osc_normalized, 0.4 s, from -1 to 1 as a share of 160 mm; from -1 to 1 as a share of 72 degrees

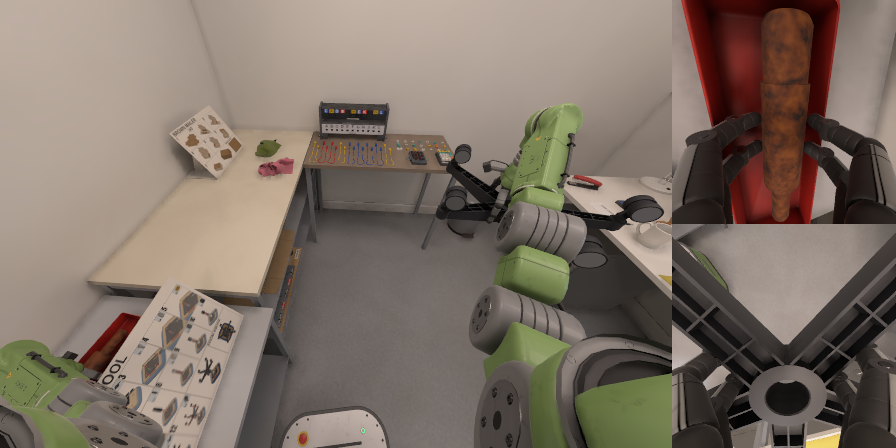R 583 -550 1091, 0 0 -100, 86 -51 0, 118, tips 17 -64 145, 18 70 144, -18 46 146, -18 -40 146. L 332 748 736, 8 25 -97, 31 92 26, 50, tips 18 33 145, 18 -33 146, -18 -32 146, -18 31 146. Base. Camera 116 -10 1549, 70 -7 -71, -10 -100 0

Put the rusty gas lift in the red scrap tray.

[0.000, 0.000, 0.000, 0.000, 0.000, 0.000, -0.64, 0.000, 0.000, 0.000, 0.000, 0.000, 0.000, 0.000, 0.000, 0.000, 0.000, 0.000, 0.000, 0.003, -0.005, 0.030, 0.000, 0.000, 0.000, 0.02, 0.000, -0.006, -0.002, 0.000, -0.007, 0.000, 0.000, -0.008, -0.002, 0.000, 0.027, -0.005, 0.000, 0.000, 0.000]
